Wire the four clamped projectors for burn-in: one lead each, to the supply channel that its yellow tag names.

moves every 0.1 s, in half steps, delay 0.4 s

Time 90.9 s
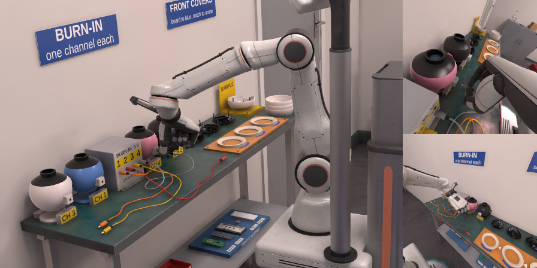C518 R462667720477596514550500587000t526552654i526578656m509564589r485561579l469559572e560573659

R484494509
R486498508i501493497
R491500505
R494498505
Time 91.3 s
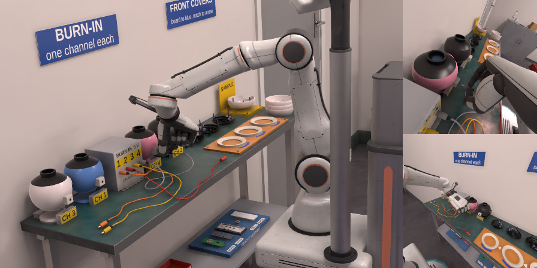C518 R460666721477596514550500587000t525552654i526578656m509564589r485561579l469559572e559573659

Rt502508497i502492496
Rt502509496i502491495
R499500501t502511495i502490494
Rt502512495i502488493
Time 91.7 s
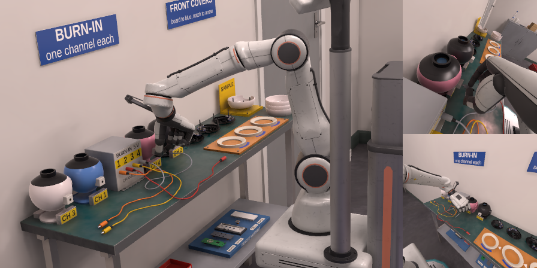C518 R458666722477596514550500587000t525552654i526578657m509564589r485561579l469559572e556574660

Rt503515493i503485491m500499501
R497500503499506499500t504523488i505478486
R494500505496510496500t504525486i505476484
R490500507t504526486i504475483
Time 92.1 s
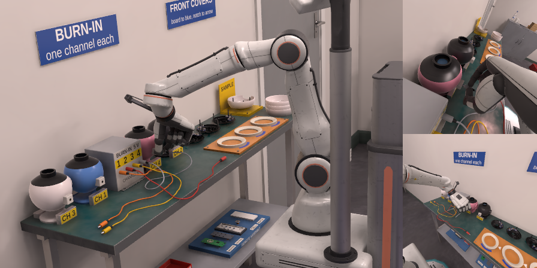C518 R458666722477596514550500587000t525553654i526578657m509564589r485561579l469559572e556574660

R490500510
R488500511
R487500512
hold
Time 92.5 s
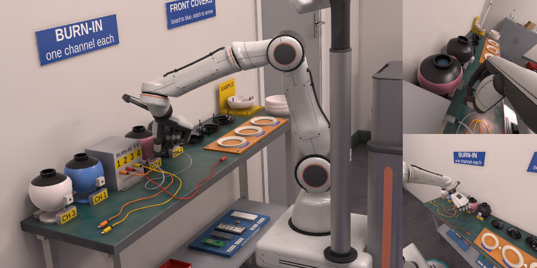C518 R457666723479597513554500584000t524553654i526578657m509563589r485561579l469559572e553574661

hold
Rt504524486i505477485m500501499
R497500506t503520489i504481488
R501500504501498501500t503516492i503484491
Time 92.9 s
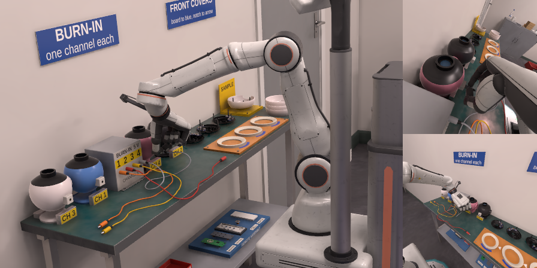C518 R456666723479597513554500584000t524553654i526578657m509563589r485561579l469559572e551575661

R504500502504496504500t503514493i503486492
Rt502513494i501488493
Rt501512494i498488493
Rt503511495i500490494
Rt503510495
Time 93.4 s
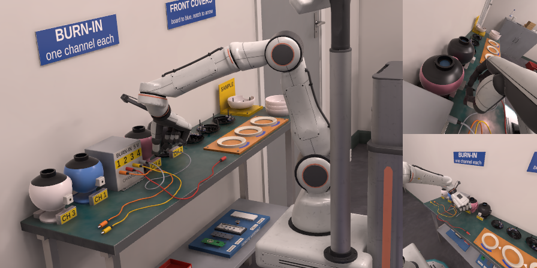C518 R456666723478597514553500585000t524553655i530578657m509564589r485561579l469559572e552575661

Rt502508497i501493496
Rt500503499i500497499
Rt500499500i500501500
R504502499501500501500t500499500
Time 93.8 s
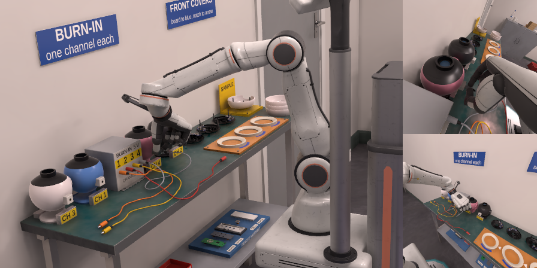C518 R456666724477596515552499585000t523553655i527578657m509564589r485561579l469559572e553574661

R504502499t500498500i500502500
R507500499501500504500t500497500i500503500
R510498496503502506500t500494500i499508500m500499503r500499502l500499502
R524484491501506504500t501491500i499509499m500499508
R540472490503514503500t501494500m500499508r500497508l501497507
R557470493503530503500t501499500i499502500m500500509r500498505l501499505
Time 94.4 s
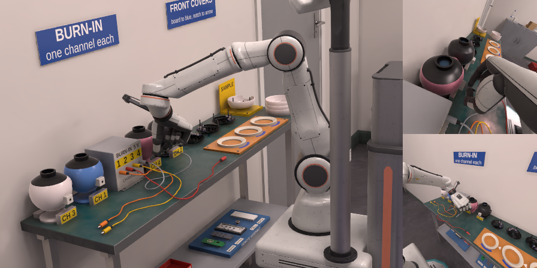C518 R456666723476596515552499585000t523551655i526579657m509564588r485561579l469559572e554574661

R565478496503544503500m500500508r501496506l501498508
R568486502503550503500m500499507r501497505l501499506
R563494506504552502500t500501500m500500503l501498504
R562500508504554502500t500501500m500500502r500500503l501500502
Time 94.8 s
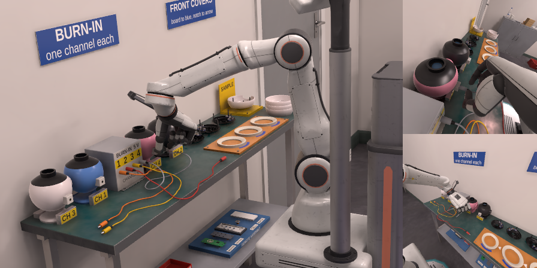C518 R461663722474595518557500582011t524543655i525588656m509563595r485559583l468558575e559573659

R561506509504554502500m500500502
R561510509504552499500r500501502
R563514509504554499500l500500501
R563520509504554499500r499501502
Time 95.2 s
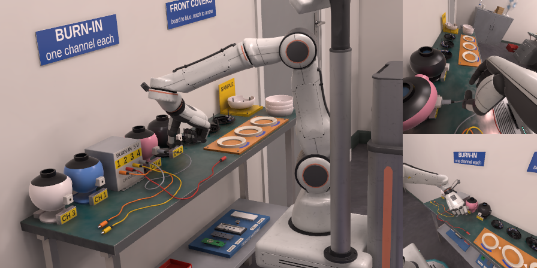C518 R475660723479593529582500558009t524545655i525588657m509562603r486555590l469555583e561573659

R561524509503554500500
R555530509501550499500
R549538512500546497500
R531542512496534498500
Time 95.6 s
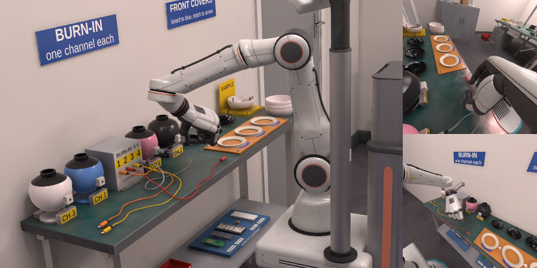C518 R489661725491592539598500521009t524545655i525588657m509562605r487556592l470555584e558573660

R514538512494520500500
R505522506496510501500
hold
hold
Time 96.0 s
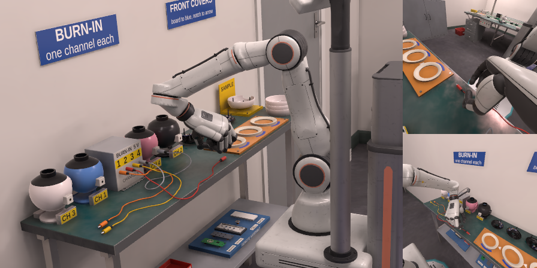C518 R502668727506591541599500484009t524545655i525588657m509562605r486556594l469555585e553575664

hold
R501500501
hold
R503500506497500500500
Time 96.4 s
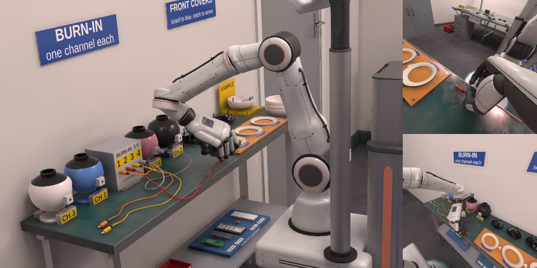C518 R504673729510592538597500474009t524545655i525588657m509562605r486556594l469555585e550576667

R507500513491498503500
R509506522484498504500
R509510527480498505500
R508518526480498505500
R508526520484500504500
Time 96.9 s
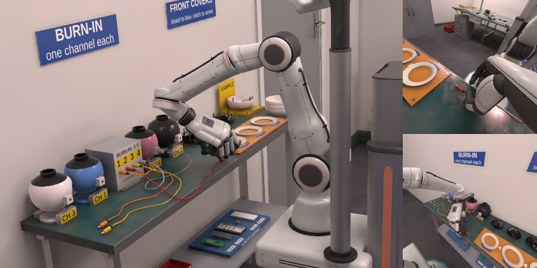C518 R504673729510592537597500474009t524545655i525588657m509562605r486556594l469555585e550576667

R505528514490500504500
R503524509494500503500
R501516501
hold
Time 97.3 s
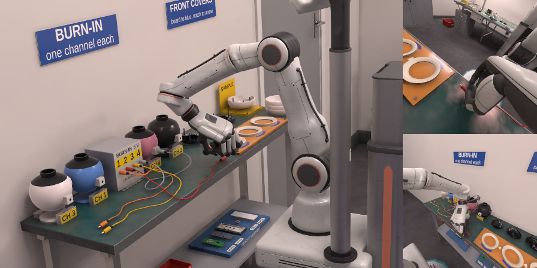C518 R506676733507597524597499476009t524545655i525588657m509562605r486556594l469555585e549576671

hold
Rt500502500i500497500
Rt500504500i501495500
hold
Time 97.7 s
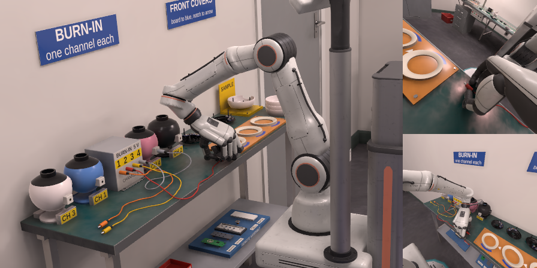C518 R506682735505598518597499475008t524546654i525588657m509562605r486556594l469555585e547578674

Rt500503500i501495500
Rt500503500i500495500
hold
Rt500498500i499500500
Rt501502498i501497498m500500499r500501499l501500498
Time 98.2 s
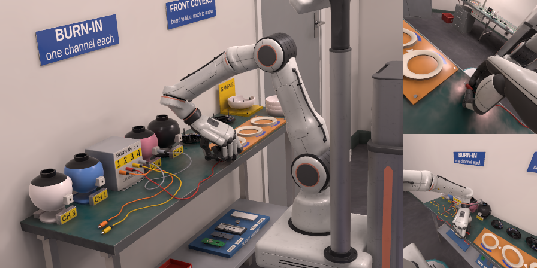C518 R506682735505598519597500475003t525549654i526584656m509562605r486556594l469555585e547578673

Rt501507496i502492495m500499495r500500496l501501496
Rt501512495i502489494
Rm500500495r500500496l501501496
R500482500500496500500t501511496i501490496m500500495r500500496l501501496
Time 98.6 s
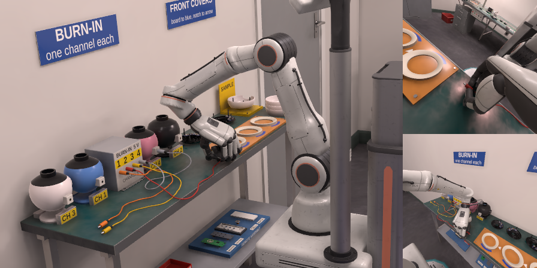C518 R506682735505598519597500475000t525550654i526581657m509562605r486556594l469555585e547578673

R497464503503490500500r500501496
R490456507506480500500i502490496m500500496r500501496l500501497
R483456508507468499500t502512496i502489495m500500496r500501496l500501497
R478460509510458499500
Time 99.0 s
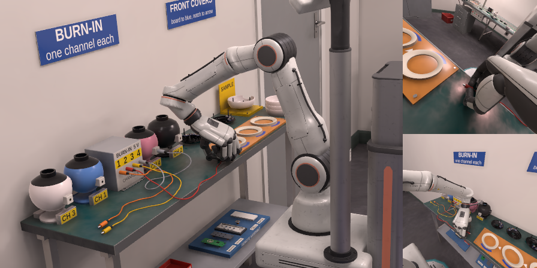C518 R506682735505598519597500476000t524552653i526578655m509561600r486557590l470556581e547578674

R478468512511454500500m500500496r500501496l500501497
R477474513513450502500
R478476512513448502500t503512494i503488493m500501497r500502497l500501497
R480480511511448503500
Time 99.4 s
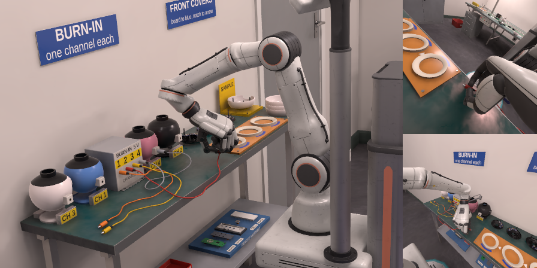C518 R503674737502597522600500491000t524553653i526578656m510562595r486557585l469558577e551576670

R481484512511450506500m500502498r499502499
R481486512512450507500
R483488511512450507500
R483490514510450507500
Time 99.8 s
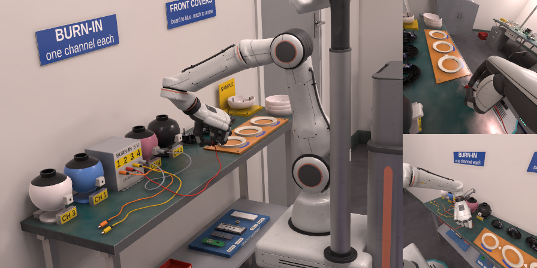C518 R498668740492595529596499528000t524553654i526578656m510562591r486558581l469559573e559573663

R481494515508450509500
R474500516507454510500
R471506519505464509500
R470510520504476507500
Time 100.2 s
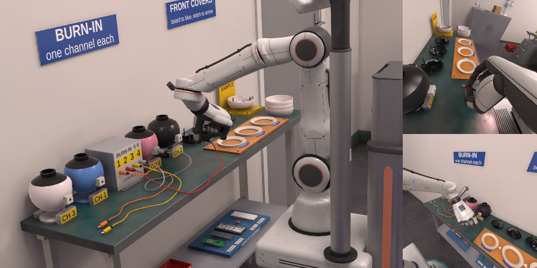C518 R492665743477592530578499562000t524553654i528578656m510564589r486560580l469559572e572572657

R474514519503486506500
R485510511
hold
Rt503510495i500490495r500501499
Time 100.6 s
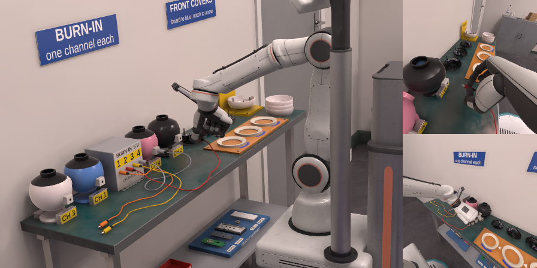C518 R485665746462589524553500585000t524553654i528578656m510564589r485560580l469559572e580573652

Rt503506497i499494497
R500500503499500499500t503505498i499495498
R490498510495502489500
R481498515488504478500
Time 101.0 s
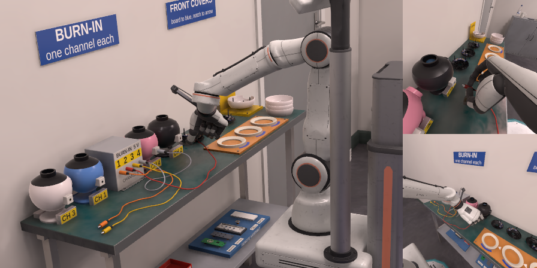C518 R481667748459588522547500588000t524553654i528578656m510564589r485560580l469559572e577572653

R477500513485504475500t501506497
R478500512488504478500t501508496i501493496
R483500511495502489500t501509496i502492496
R487500509t501510495i502491495
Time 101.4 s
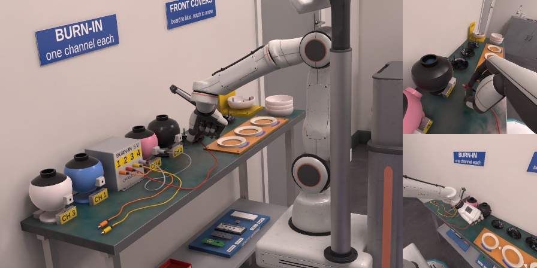C518 R481667749462590521548500588000t526552654i526578657m510564589r486561579l469559572e575572655

R491496505t501511494i502490494
R491494503t501507496i501493496
Rt502509496i501492496
Ri502491495
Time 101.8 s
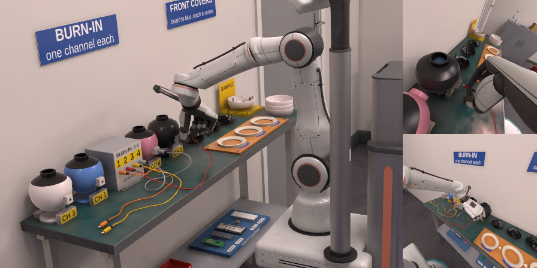C518 R477667751477596514550500586000t526552654i526578657m510564589r486561579l469559572e564573661

Rt503511495i502490495
Rt502513494i502489494
R497498503500500500500t503515493i503486492m500500501
R494496503497504497500t504523487i504479486r500500501l501500501
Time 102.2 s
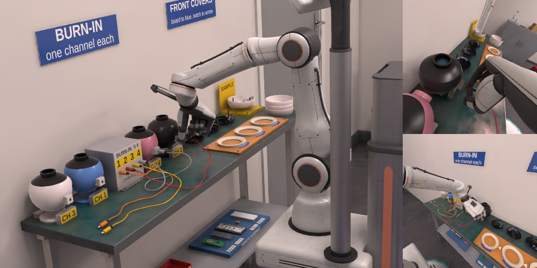C518 R475667752477596514550499586000t525552654i526578656m510564589r486561579l469559572e562573662

R490496504496508496500t505525486i505477485
R486496505496506496500t505526485i504476484r500501500
R486498508m500500499
R487498509l500500499
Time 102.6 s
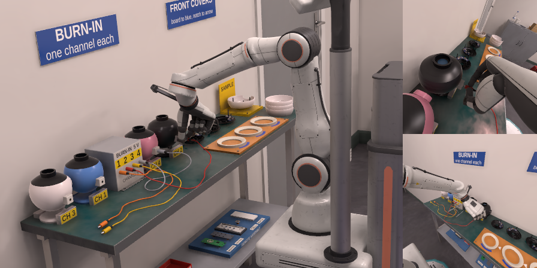C518 R475667752477596514551499586000t525553654i526578656m510564589r486561579l469559572e562573662

R485498511t504525486
R487498509
R491498505
hold
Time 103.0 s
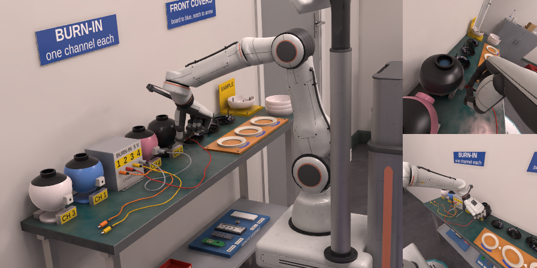C518 R474666752480597513554500584000t524553654i526578656m510564590r486561580l469559573e558574664

hold
Rt504522489i504479487
R496498504t504517491i504482490r499500499
R500498503503498503500t503515493i503485492
R503500500505496506500t503513494i503487493
Rt503512494i503488493
Rt502511495i502489494
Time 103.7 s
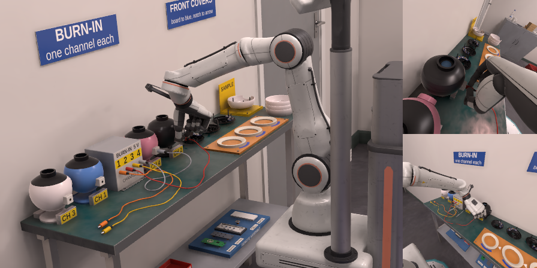C518 R473666753480597513554500584000t523553654i526578657m510564589r486561580l469559572e557574665

R499498501t501510495i500490494
hold
R500500500t501507496i501493496
Rt501503499i501497499
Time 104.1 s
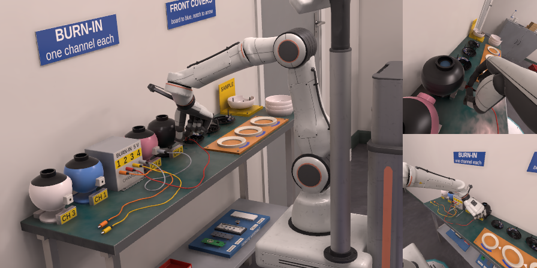C518 R474666753477596515553500585000t525553655i528577657m510564589r485561579l468559572e560573663

Rt501500500i501500500
R501500499t500499500i500501500
R501500499501500501500t500498500i500502500
R504500499501500504500t500497500i500503500
R509498495503498506500t500494500i500507500m500499503r500499502l500499502
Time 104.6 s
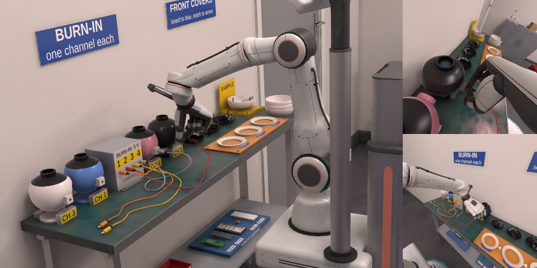C518 R473666753477596515553500585000t524552655i527578657m510564589r485561579l468559572e560573664

R516486479504496504500t500493500i499509500m500499508
R518472461503490503500t500497500i498506500m500497511r500497509l501499506
R511468432500482503500m499498510r500498505l502497509
R502472411501472504500m499500508r500498509
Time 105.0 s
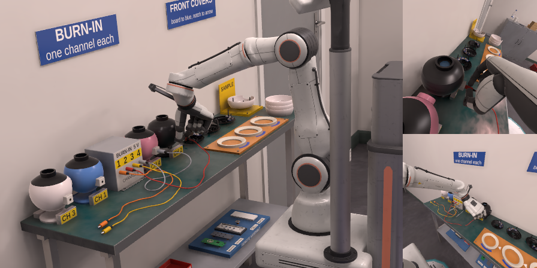C518 R474666753475596515552500585001t524550655i527581657m510564589r485561579l468559572e561573663

R491478399503464506500m499500503r500499507l500500504
R479486399500462506500m500501503l501500503
R471490399498462504500m500500502
R468492401498460507500r500500501
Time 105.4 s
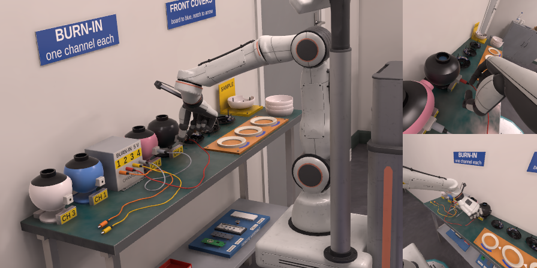C518 R476661741471595514543500590008t524546655i525588657m509561601r485558586l469556580e571572657

R464494400498458507500l500499501
R461496402497460506500m500501501
R456498404496458507500
R455498405496458507500
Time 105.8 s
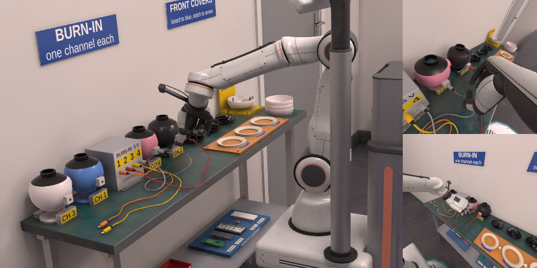C518 R470658719464593507516499599008t524546655i525588657m509561604r486557593l470556584e587574651

R451498406496458507500
R448502406496458507500
R449504408496458504500
R448506406496458504500
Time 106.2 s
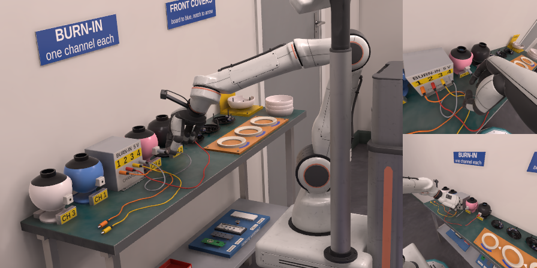C518 R462657697460591495486499599008t524546655i525588657m509562605r486557593l469555584e595575652

R445508409496458504500
R444510410496458504500
R444512410497458503500
R444516410497458503500
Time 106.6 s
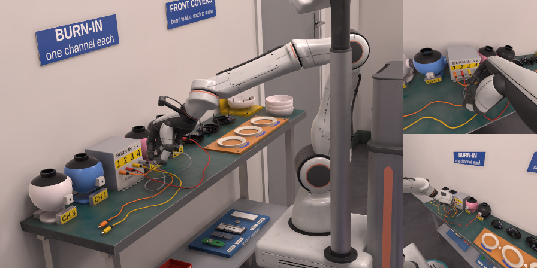C518 R451658676461590482457499590008t524546655i525588657m509562605r486557593l469555584e595575655

R444520410499460501500
R443526413500460500500
R445534420501464499500
R447538435503468500500
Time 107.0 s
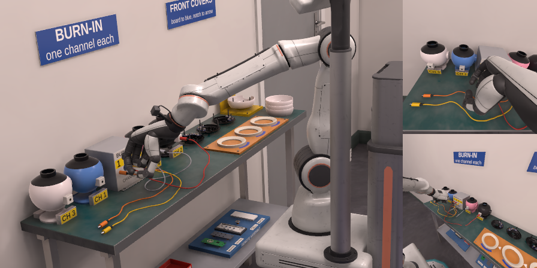C518 R439661655468590469431500572008t524546655i525588657m509562605r486557593l469555584e585573657

R456540456504478499500
R470536479504488499500
R486522494
R497508500500498500500
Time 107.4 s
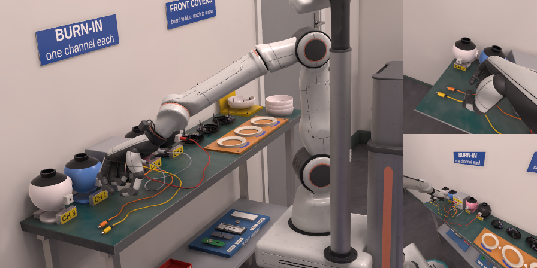C518 R427667636480591464413501550008t524546655i525588657m509562605r486557593l469555584e569572656

hold
hold
R497500491504500499500
R494502481511500495500
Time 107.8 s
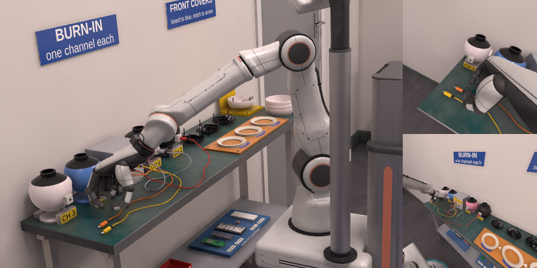C518 R422674632484592465409501542008t524546655i525588657m509562605r486557593l469555584e558573655

R491508476517500492500
R491514476520500492500
R492522480517500492500
R493526484514498495500
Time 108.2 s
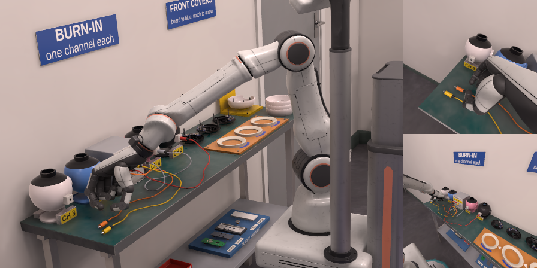C518 R422674630486593467409501542008t524546655i525588657m509562605r486557593l469555584e557573655

R497528491509498497500
R502522496
R503512500500500500500
hold
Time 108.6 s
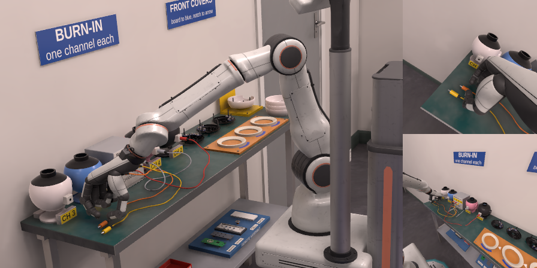C518 R420679626492598480409501542008t524546655i525588657m509562605r486557593l469555584e551575652

Ri500499500
Rt501500500
Rt500502500i500497500
Rt500504500i500495500
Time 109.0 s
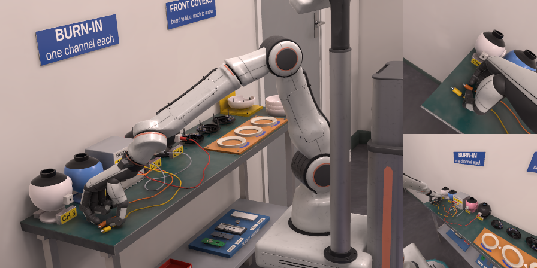C518 R420682625492598483409500541008t524546654i525588657m509562605r486557593l469555584e548576650

hold
Rt500503500i500495500
Rt500503500i500495500
Ri500495500
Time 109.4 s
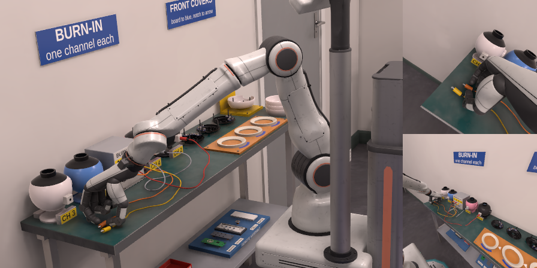C518 R420682625492598483409500541006t524547654i525587657m509562605r486557593l469555584e548576650

Rt500503500i500495500
Rt500499500i500499500
Rt501504498i501495497m500500498r500500498l501501499
Rt501510496i502490495m500499495r500500496l501501496
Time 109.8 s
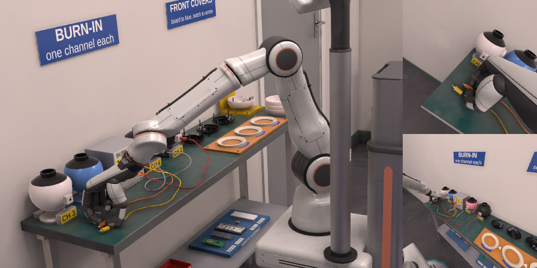C518 R420682625492598483409500541000t524550654i526581657m509562605r486557593l469555584e548576650

R501498501t502513494i503487493r500500496l502501496
R503484503500502500500t502512495m500500495r500500496l501501496
R504466504499506501500t502512495m500500495r500500496l501501497
R510450510493516504500r500501496l501501497
